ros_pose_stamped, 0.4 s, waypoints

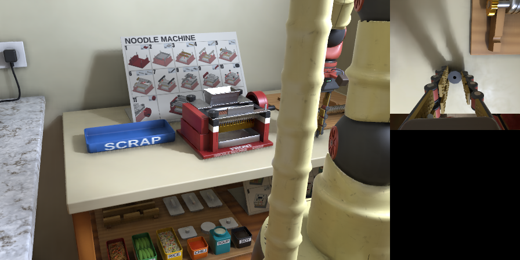R 454 -227 32, -1 1 -100, 5 -100 -1, 26. Camera -359 430 432, 87 -30 -38, -32 -95 0
pose: {position: {x: 0.4545, y: -0.2265, z: 0.0318}, orientation: {x: -1.000, y: -0.025, z: 0.006, w: 0.005}}
gripper: {position: 0.0257}

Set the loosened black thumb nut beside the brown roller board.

pose: {position: {x: 0.4546, y: -0.2265, z: 0.0220}, orientation: {x: -1.000, y: -0.025, z: 0.006, w: 0.004}}
gripper: {position: 0.0210}
